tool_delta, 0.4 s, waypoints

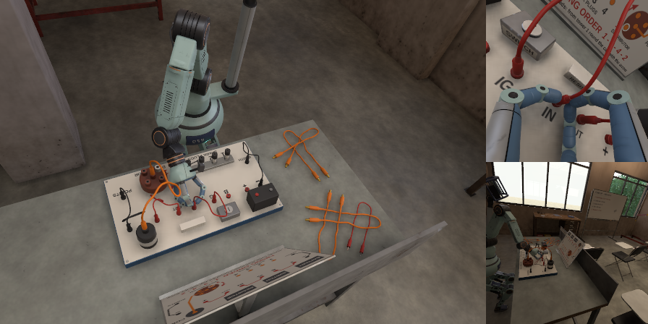R -69 989 565, 41 59 -70, -82 -10 -57, 10, tips 0 -17 133, 9 8 130, -6 8 130. Base. Camera 1047, 8 79 61, 99 -10 0

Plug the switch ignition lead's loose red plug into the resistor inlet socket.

R502500493500500499517t500492499i510504501m489504501 B500500500
